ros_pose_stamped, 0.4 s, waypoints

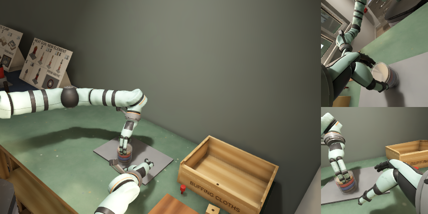R 636 42 80, -13 83 -54, 97 22 11, 81, tips 13 -10 103, 18 89 104, 3 90 105. L 617 161 78, 0 0 -100, 41 91 0, 61, tips 16 -2 104, 17 -77 105, 2 -74 105. Base. Camera 481 -625 693, 29 84 -46, 96 -27 10
right_pose: {position: {x: 0.6361, y: 0.0423, z: 0.0796}, orientation: {x: -0.526, y: -0.701, z: -0.337, w: 0.343}}
right_gripper: {position: 0.0806}
right_thumb: {thumb_x: 0.0127, thumb_y: -0.0104, thumb_z: 0.1033}
right_index: {index_x: 0.0178, index_y: 0.0890, index_z: 0.1043}
right_middle: {middle_x: 0.0034, middle_y: 0.0896, middle_z: 0.1053}
left_pose: {position: {x: 0.6166, y: 0.1614, z: 0.0776}, orientation: {x: -0.209, y: -0.978, z: -0.001, w: 0.001}}
left_gripper: {position: 0.0609}
left_thumb: {thumb_x: 0.0160, thumb_y: -0.0020, thumb_z: 0.1042}
left_index: {index_x: 0.0168, index_y: -0.0765, index_z: 0.1050}
left_middle: {middle_x: 0.0024, middle_y: -0.0744, middle_z: 0.1048}
base: {forward: 0.0000, left: 0.0000, turn_left: 0.000}

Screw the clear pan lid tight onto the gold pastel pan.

right_pose: {position: {x: 0.6358, y: 0.0421, z: 0.0792}, orientation: {x: -0.526, y: -0.699, z: -0.340, w: 0.345}}
right_thumb: {thumb_x: 0.0126, thumb_y: -0.0103, thumb_z: 0.1033}
left_pose: {position: {x: 0.6155, y: 0.1618, z: 0.0784}, orientation: {x: 0.050, y: -0.999, z: -0.002, w: 0.002}}
left_gripper: {position: 0.0732}
left_thumb: {thumb_x: 0.0129, thumb_y: 0.0043, thumb_z: 0.1043}
left_index: {index_x: 0.0178, index_y: -0.0815, index_z: 0.1051}
left_middle: {middle_x: 0.0034, middle_y: -0.0824, middle_z: 0.1048}
base: {forward: 0.0000, left: 0.0001, turn_left: 0.000}
